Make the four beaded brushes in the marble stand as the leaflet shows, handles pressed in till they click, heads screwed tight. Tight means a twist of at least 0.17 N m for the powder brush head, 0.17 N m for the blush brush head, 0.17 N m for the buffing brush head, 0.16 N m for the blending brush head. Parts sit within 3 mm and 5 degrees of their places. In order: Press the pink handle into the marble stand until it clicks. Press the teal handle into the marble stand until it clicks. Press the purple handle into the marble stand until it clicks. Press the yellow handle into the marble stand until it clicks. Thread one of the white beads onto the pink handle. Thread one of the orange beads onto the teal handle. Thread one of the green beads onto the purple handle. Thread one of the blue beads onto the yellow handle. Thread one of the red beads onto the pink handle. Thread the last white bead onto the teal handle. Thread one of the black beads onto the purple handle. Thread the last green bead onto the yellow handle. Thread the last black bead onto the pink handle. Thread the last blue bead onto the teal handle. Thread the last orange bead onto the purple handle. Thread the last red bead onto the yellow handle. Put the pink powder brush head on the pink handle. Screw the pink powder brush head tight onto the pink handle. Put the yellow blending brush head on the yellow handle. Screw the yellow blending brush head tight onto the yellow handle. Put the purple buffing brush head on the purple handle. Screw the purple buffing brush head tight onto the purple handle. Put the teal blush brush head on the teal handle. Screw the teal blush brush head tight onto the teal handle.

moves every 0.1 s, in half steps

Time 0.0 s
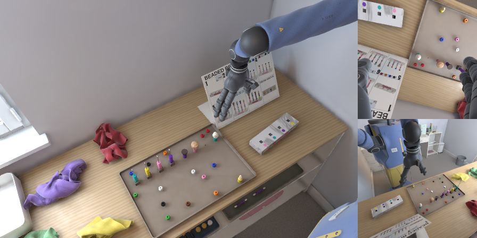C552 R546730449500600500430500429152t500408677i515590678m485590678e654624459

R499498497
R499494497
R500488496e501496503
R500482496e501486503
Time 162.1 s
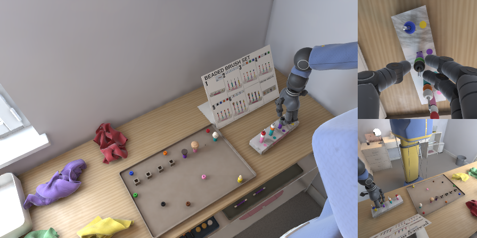C552 R611786472499600503532504405021t500477677i515522678m485521678e692645419

hold
R499480497
R499450497
R497422496t500499500i500501500m500502501
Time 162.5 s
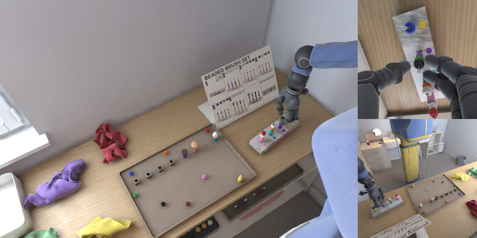C552 R611781472499600504532504405022t500477677i515522679m485521678e694644418

R494402495
R470418483500498500500t500499500m500501500
R434462466498494499500
R406498454499490497500
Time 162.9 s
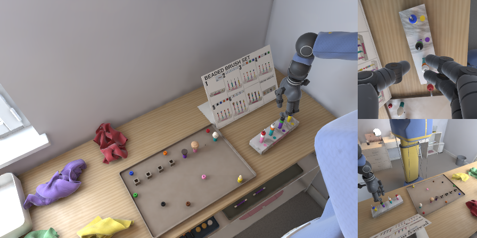C552 R604766468498600504534504406024t500476677i515523679m485522678e694642417

R398512450499488497500
R400514449498490499500
R403512448497490501500
R405510449499490502500
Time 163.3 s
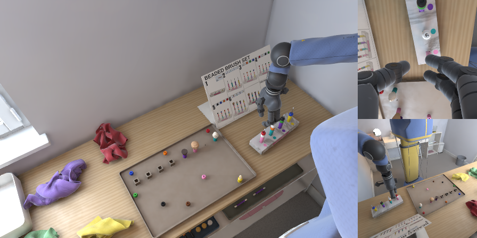C552 R582770458499600503541503409024t500476677i515523679m485522678e679643429

R405512449500490500500
R405512449500490500500e402472555
R403512448497490501500e397464552
R397510448499488502500
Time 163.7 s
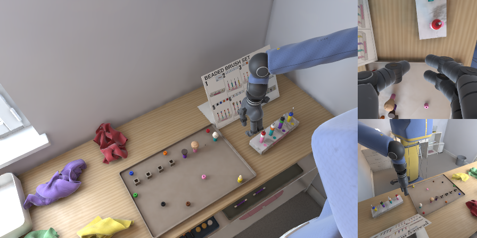C552 R561773448499600503548503412024t500476677i515523679m485523678e659640440

R397514446500488500500
R406514450500490500500
R406512452500490500500e399514529
R404512451499490502500e399510524
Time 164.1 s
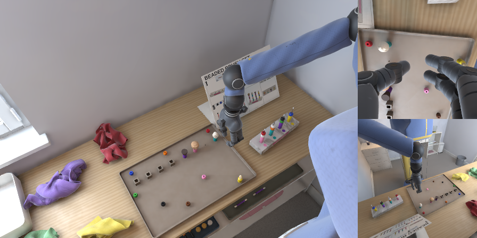C552 R540777437500600503555502417024t500476677i515523679m485523678e635642448

R403512448497490501500e395512520
R405512449500490500500e393518515
R404512451500490500500e393518510
R404512451499490502500e395516505
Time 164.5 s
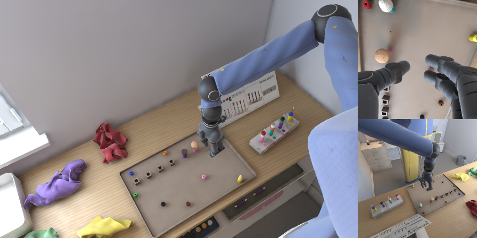C552 R518780427500600502561502421024t500476677i515523679m485523678e610645451

R405512449499490502500
R405512449500490500500
R404512451500490500500
R404514451500490500500e395518487
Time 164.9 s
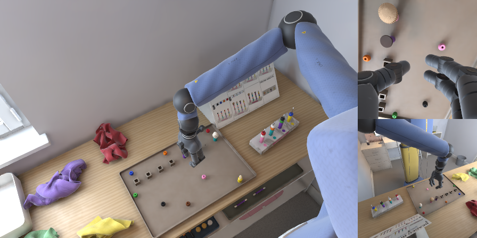C552 R497784416500600501567501426024t500476677i515523679m485523678e586649451

R404512451499490502500e400518482
R404512451499490502500e400516478
R405512449500490500500
R405512449502490501500
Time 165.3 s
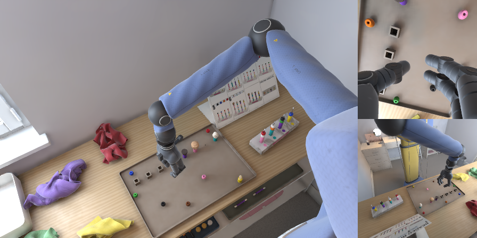C552 R478787407500600500572500431024t500476677i515523679m485523678e562652446

R404512451501490503500
R404514451499490502500
R404514451500490500500
R404512451502490501500e406516452
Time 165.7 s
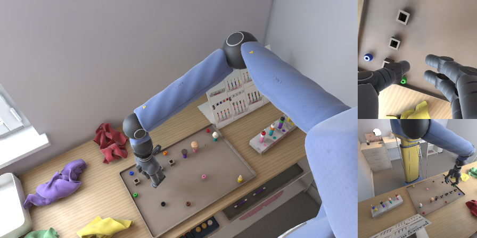C552 R454791396500600500578500437024t500476677i515523679m485523678e541657437

R407512453502492501500e413512451
R424516461499492502500e430516457
R450524471499494502500e453522468
R474518485e476518482
